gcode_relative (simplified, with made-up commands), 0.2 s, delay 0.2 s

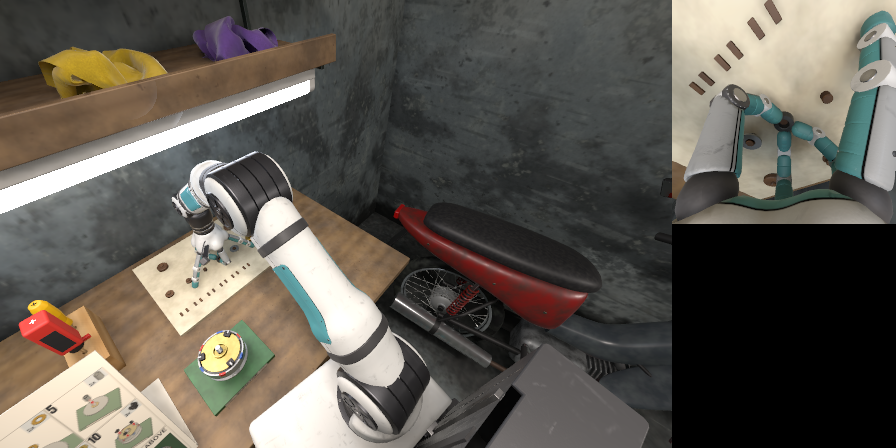R 666 113 14, 0 0 -100, 98 20 0, 19, tips 0 -17 131, 105 -34 136, 10 14 131, -10 15 132, -103 -34 137. Base. Camera 7 138 731, 56 -43 -71, -61 -79 0

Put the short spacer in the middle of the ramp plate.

G91 G1 X0.1 Y0.0 Z1.6 A0.0 B0.0 C0.0 S4.4
M100 (index) -3.6 0.9 2.2
M100 (middle) -1.1 -0.1 -0.9
M100 (little) 3.6 0.8 1.7
